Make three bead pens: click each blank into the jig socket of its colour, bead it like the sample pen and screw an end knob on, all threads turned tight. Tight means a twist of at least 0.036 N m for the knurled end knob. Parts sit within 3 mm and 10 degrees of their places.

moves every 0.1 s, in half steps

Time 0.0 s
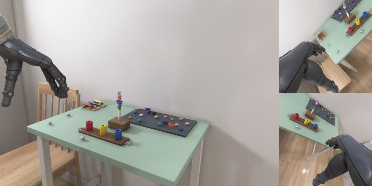C514 R437533366500600500569500572096t515488623i521606624m504606625r487607622l472604602e364530337 L368523428500600500431500428096t515512623i521394624m504394625r487393622l472396602e285514419

R499500496 L499498496
Lm500502500
Li498500500m500519499r500511501l500502501
R501498498 Li496500500m500544485r500542494l502524507
Li495500500m501554462r502563467l506554496
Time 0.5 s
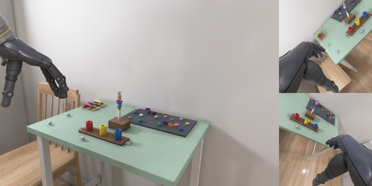C514 R437533366500600500569500572096t515488623i521606624m504606625r487607622l472604602e364530337 L368522428500600499431500428091t515512623i519394624m504418622r487412622l472403606e285514419

Lm502539457r503549448l507560468
Li498500500m502516471r502521458l505536455
Ll501510466
Lm500501494
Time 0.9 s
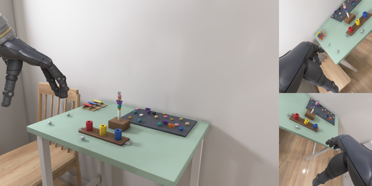C514 R438533366500600500569500572096t515488623i521606624m504606625r487607622l472604602e364530337 L368522428500600499431500428072t515512623i515395624m506456579r490461571l479462566e285514419

Lm500500495r500500498l500498495
Rm500498500 Lr500500498l500499497
Ri498500500m500481499r500489501l500498501 Lr500500498l501500498
Ri496500500m500456485r500458494l502476507 Lr500500498
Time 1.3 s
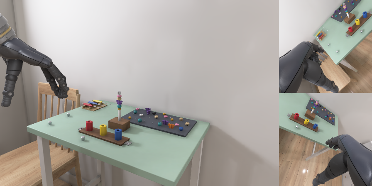C514 R438533366500600500569500572096t515488623i521606624m504600625r487604622l472604603e364530337 L368522428500600499431500428072t515512623i515394624m506456574r490461568l478461560e285514419

Ri495500500m502446462r502437467l506446496
Rm502461457r503451448l507440468 Lr500499499
Ri498500500m502484471r502479458l505464455 Lr500499499
Rl501490466
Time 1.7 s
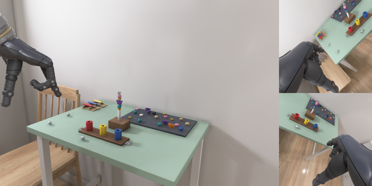C514 R438533366500600500569500572071t515488623i516604624m506544581r490539574l479538576e364530337 L368522428500600499431500428072t515512623i515394624m506456574r490460567l479461560e285514419

Rm500499494l500501485
Rm500500495r500500498
Rr500500498l500501497 B502500501
Rr500500498 B508498503
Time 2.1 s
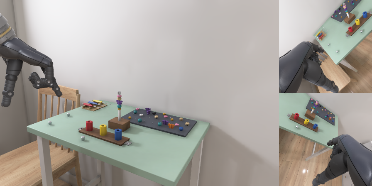C514 R438533366500600500569500572072t515488623i515606624m506544575r490539569l478539561e364530337 L368522428500600499431500428072t515512623i515394624m506456574r490460567l479461560e285514419

Rr500500498 B517497506
B525495510
Rr500501499l501500500 B533494513
Rr500501499 B540493515
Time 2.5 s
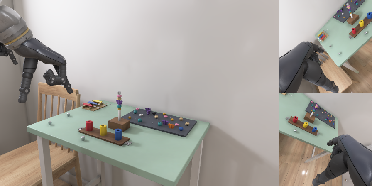C514 R444532374500600500567500574072t515488623i515606624m506544574r490539567l478539559e372530344 L373522435500600500433500426072t515512623i515394624m506456574r490460567l479461560e290514424

B546492517
B550491520
B554490522
B557490522
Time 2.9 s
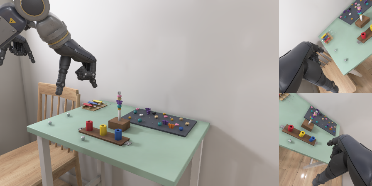C514 R458533394500600500563500578072t515488623i515606624m506544574r490540567l479539559e387530359 L383522450500600499437500422072t515512623i515394624m506456574r490460567l479461560e301514434

B559490522
B559490523
B558490523
L499498496 B556490522
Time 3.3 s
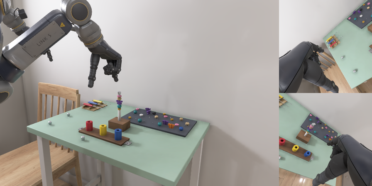C514 R472533418500600500557500582072t515488623i515606624m506544574r490540567l479539559e404530378 L394523469500600499443500418072t515512623i515394624m506456574r490460567l479461560e313514447

B553491520
B548491518
B542492516
B536493514
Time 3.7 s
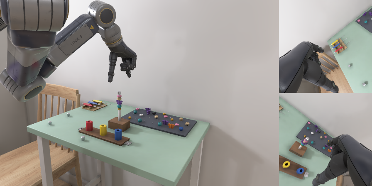C514 R483533439500600500552500585072t515488623i515606624m506544574r490540567l479539559e417530394 L402523485500600499448499415072t515512623i515394624m506456574r490460567l479461560e322514458

B529495512
B521496509
B513498505
hold
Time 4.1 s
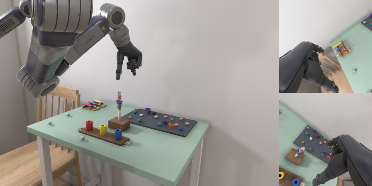C514 R487533448500600500550500587072t515488623i515606624m506544574r490540567l479539559e422530402 L405523493500600499450499413072t515512623i515394624m506456574r490460567l479461560e326514463

hold
B500500500
hold
R505498505502498499500
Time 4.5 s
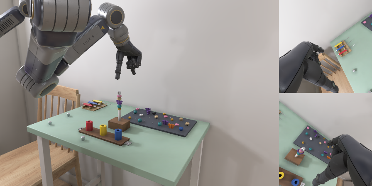C514 R487532448500600500550500587072t515488623i515606624m506544574r490540567l479539559e422530403 L404522492500600500450500413072t515512623i515394624m506456574r490460567l479461560e326514464

R509492512505498497500
R509484516507496496500e514504507
R510476520511494493500e523508508
R513470524514492492500e527510509
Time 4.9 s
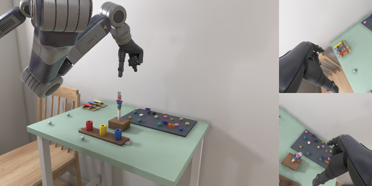C514 R489530452503600504548495588072t515488623i515606624m506544574r490540567l479539559e425531404 L405523493500600499450500413072t515512623i515394624m506456574r490460567l479461560e326514464

R515466531516488490500e532510512
R516462537517486487500e536512511
R515456540519484487500e540514510
R513452542521482484500e546514510
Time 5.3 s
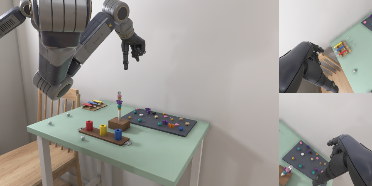C514 R492521461511598518537479591072t515488623i515606624m506544574r490540567l479539559e433533407 L405522493500600499450500413072t515512623i515394624m506456574r490460567l479461560e326514464

R509452543523480484500e552516507
R505452542522478482500e555518504
R501452541520476482500e561518502
R496458540518474483500e564518499
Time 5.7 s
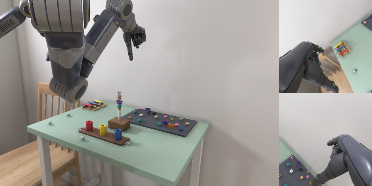C514 R494510472520592535517461591072t515488623i515606624m506544574r490540567l479539559e445536408 L405522493500600499450500413072t515512623i515394624m506456574r490460567l479461560e326514464

R493462537518472483500e567516496
R491468529516472483500e568516492
R494472522512472484500e572512489
R498474515510472485500e574506489
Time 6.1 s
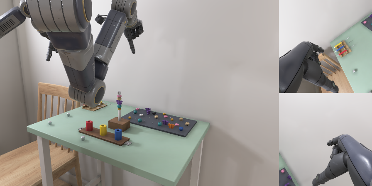C514 R492503480523584549493451587072t515488623i515606624m506544574r490540567l479539559e460539407 L405522493500600499450500413072t515512623i515394624m506456574r490460567l479461560e326514464

R503476505508474485500e575504488
R510476497508478485500e577500486
R518474491506480484500e578494483
R524478483504480482500e580490481
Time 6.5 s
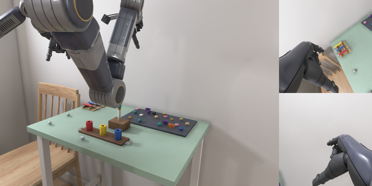C514 R494497481523579557472450582072t515488623i515606624m506544574r490540567l479539559e477539404 L405522493500600499450500413072t515512623i515394624m506456574r490460567l479461560e326514464

R527482476501482481500e580490474
R528490472497484482500e580488466
R529498468495484483500e578486458
R529506463491484484500e576486451
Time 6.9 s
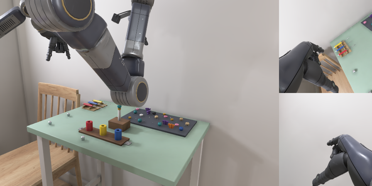C514 R500495476527576559455456578072t515488623i515606624m506544574r490540567l479539559e494536397 L405522493500600499450500413072t515512623i515394624m506456574r490460567l479461560e326514464

R530516459488484485500e572484445
R531524454486484487500e568484436
R530532451485486490500e562484430
R531538446481486493500e555484427
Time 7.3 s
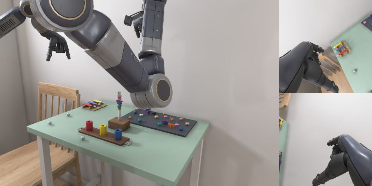C514 R506501466529579554442469576072t515488623i515606624m506544574r490540567l479539559e509533383 L405523493500600499450500413072t515512623i515394624m506456574r490460567l479461560e326514464

R530542442480486495500e546482426
R527546439479488499500e539482421
R524548434478490502500e532480419
R523548430478492504500e526480419
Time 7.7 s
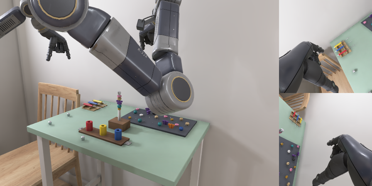C514 R512511453526586543435482574072t515488623i515606624m506544574r490540567l479539559e517530365 L405522493500600499450500413072t515512623i515394624m506456574r490460567l479461560e326514464

R520546428479492508500e520482418
R516544429480494510500e512482420
R514542430480496511500e505482424
R510540429483496513500e499482428
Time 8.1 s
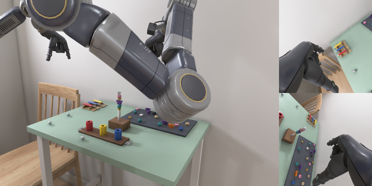C514 R516522437518593531432489573072t515488623i515606624m506544574r490540567l479539559e520526348 L405522493500600499450500413072t515512623i515394624m506456574r490460567l479461560e326514464

R504538431484498517500e496484431
R501534435486498516500e493484436
R500528438488498516500e490484440
R497524443490500515500e486486448
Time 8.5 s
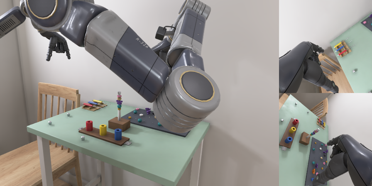C514 R516530423506597521433488573072t515488623i515606624m506544574r490540567l479539559e518523333 L405522493500600499450500413072t515512623i515394624m506456574r490460567l479461560e326514464

R496520447490502515500e485488452
R494518454492502515500e487488458
R493514458493500514500e486490464
R493510465495500512500e488492470
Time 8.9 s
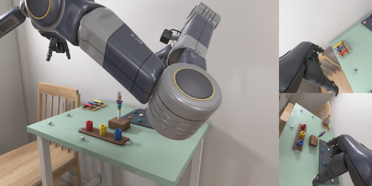C514 R515534412496599515435485574072t515488623i515606624m506544574r490540567l479539559e514521323 L405522493500600499450500413072t515512623i515394624m506456574r490460567l479461560e326514464

R494508471496502509500e489492474
R494508477498502509500e490494480
R496504485498502507500e493496488
R497502490e497496495
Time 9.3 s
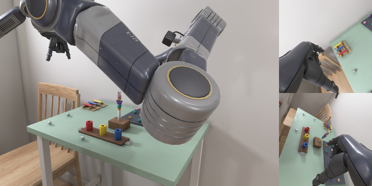C514 R514535407489599514437483576072t515488623i515606624m506544574r490540567l479539559e512520318 L405522493500600499450500413072t515512623i515394624m506456574r490460567l479461560e326514464

Re499498498
hold
hold
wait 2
R497498497
